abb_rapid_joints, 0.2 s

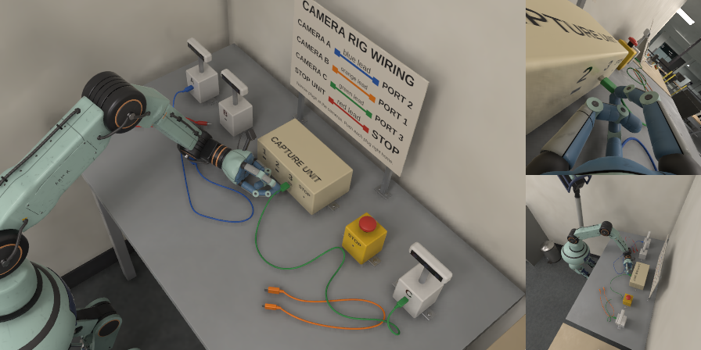R joints -11 52 90 81 -81 55, 595 -122 897, 39 -92 -9, -91 -40 12, 15, tips 0 28 100, 5 8 145, -6 7 146. Torso joints 218. Base. Camera 54 -809 2010, 37 51 -77, 81 -59 0
MoveAbsJ [-11.1,51.7,90.1,81.0,-81.2,54.6], vmax, fine, tool0;
g_MoveTo 15.2;
Set_thumb [0.0,28.5,100.4];
Set_index [5.2,7.6,145.4];
Set_middle [-6.3,6.5,145.9];
Set_torso [217.8];
Set_base [0.0,0.0,0.0];

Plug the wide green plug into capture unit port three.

MoveAbsJ [-10.9,52.1,89.3,79.9,-80.5,54.1], vmax, fine, tool0;
g_MoveTo 24.6;
Set_thumb [0.0,28.4,100.4];
Set_index [-16.4,1.6,131.1];
Set_middle [16.0,0.9,131.5];
Set_base [0.2,0.0,0.0];
